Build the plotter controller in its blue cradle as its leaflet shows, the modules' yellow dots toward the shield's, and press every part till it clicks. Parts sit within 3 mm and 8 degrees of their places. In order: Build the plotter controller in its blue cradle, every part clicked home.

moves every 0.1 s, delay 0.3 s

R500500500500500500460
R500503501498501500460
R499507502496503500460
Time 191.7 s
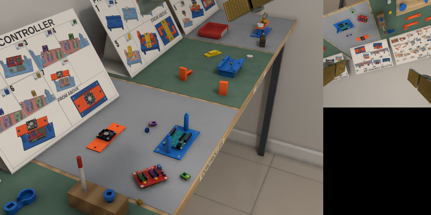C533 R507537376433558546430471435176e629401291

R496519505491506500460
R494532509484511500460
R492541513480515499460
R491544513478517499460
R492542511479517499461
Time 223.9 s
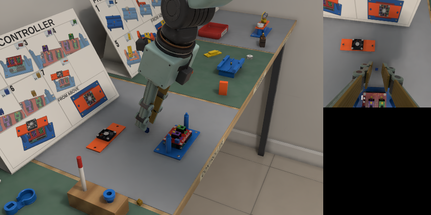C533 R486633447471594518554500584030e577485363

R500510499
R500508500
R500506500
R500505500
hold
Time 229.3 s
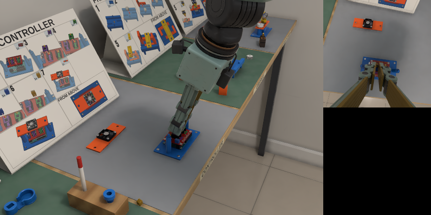C533 R506629434470594516546500589008e588465359

hold
R500498500
R500493500
R498484497502497499500
R494473487506492495500
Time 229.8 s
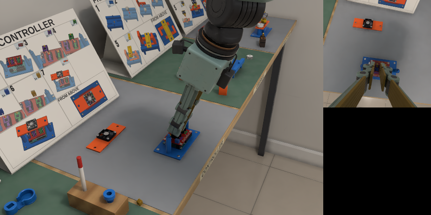C533 R506629434469594516546500589016e588465359

R489469475510485491500
R484476463511477489500
R482487457509471489500
R481495455505468490500
R481500454502467490500
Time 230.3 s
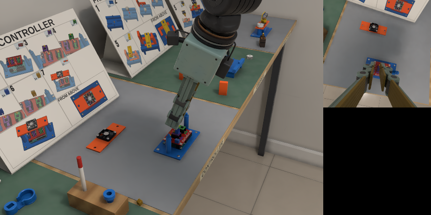C533 R504619429472594520535491593016e587458351

R480507456499466490500
R480513457496467490500
R480520458494468490500
R481525460493469491500
R481530463491470493500
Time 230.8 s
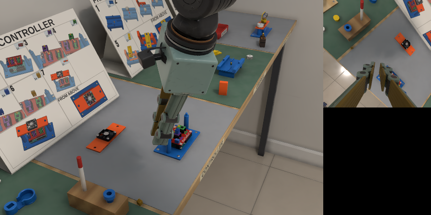C533 R495616405479596516477479595016e579454338

R485531468491474495500
R489525477493482497500
R494517486495490499500
R497507495497496500500
R500504499
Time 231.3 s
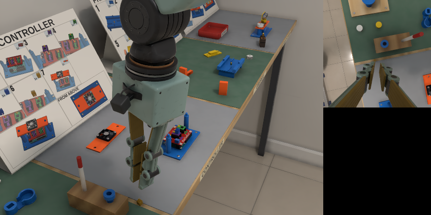C533 R485629386491600497429496570016e566468337

R500501500499500501500
hold
hold
R499504501500499500507
R499508501
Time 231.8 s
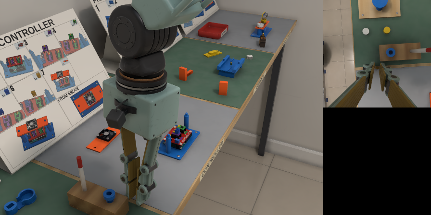C533 R484633382493599491422500563016e563473338

R499510501500499500500
R499508500
R500506500
R500505500
R500502500
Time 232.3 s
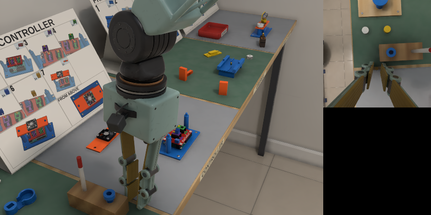C533 R484636382493599491422500562023e563475338

R500501500
hold
hold
hold
R500500500500500500477
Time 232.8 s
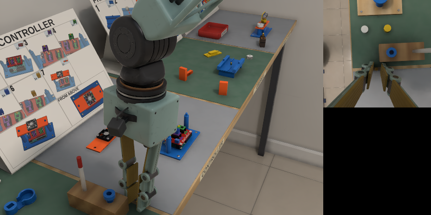C533 R483638382493599491421500562023e562476339

hold
hold
hold
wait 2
R500497500
R500492500
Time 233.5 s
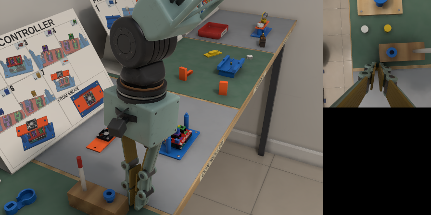C533 R483638382493599491421500562009e562476339

R503481505501504501500
R507469514504510502500
R512463524506517504500
R516466531507523505500
R518475537506526506500
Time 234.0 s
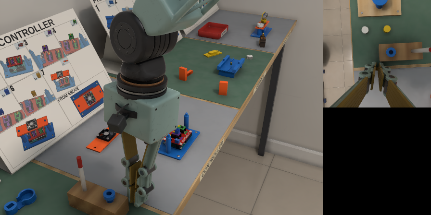C533 R484635383492599492423499563008e564473338

R519482538506527506500
R519490540506528507500
R519496541505529508500
R519499542503529508500
R520501542501528507500
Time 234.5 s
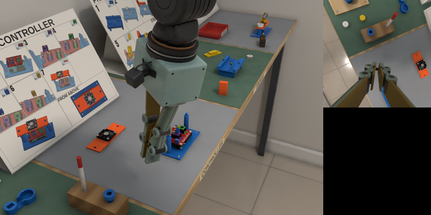C533 R492619399482598507455485588008e576458339

R519504543500528507500
R519507544498528507500
R518510543495527507500
R518513541490525507500
R515515533489519507500
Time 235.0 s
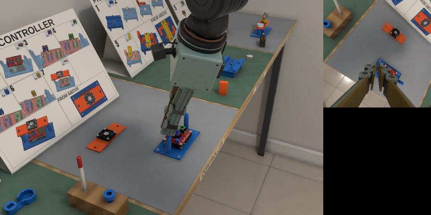C533 R502619421476595520507481598008e584456346

R508515521491511505500
R503510508496504503500
R501506502
hold
hold
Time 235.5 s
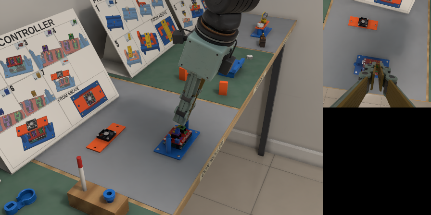C533 R509625440473595515545499589008e589466361

hold
R500500500
hold
R500501500
R500503500499501501500
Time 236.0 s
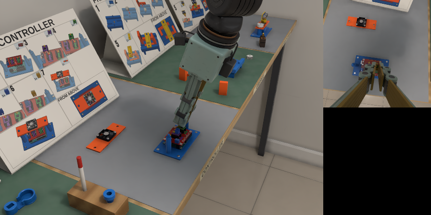C533 R510627440473595514546500589008e590467362

R500505500
R500506500500500500500
R500506500
R500506500
R500508500
R499510500
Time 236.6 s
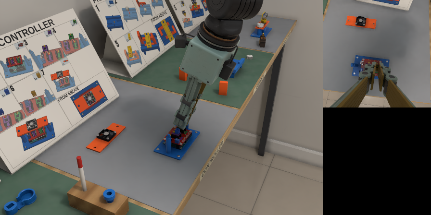C533 R510629440472595514546500589008e589468362

hold
hold
R500507500
R500503500
R500501500
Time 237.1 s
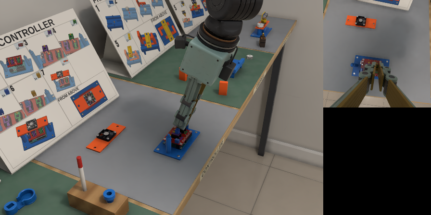C533 R510629440472595514546500589008e589468362

hold
hold
R500501500500500500510
R500501500500500500508
hold
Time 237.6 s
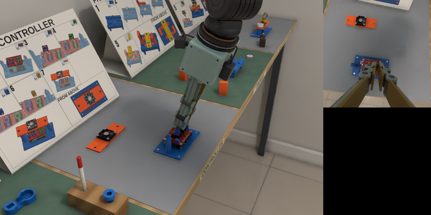C533 R510629440472595514546500589008e589468362

hold
R500496500
R500489500
R490481500502500500500
R472475500506501500500
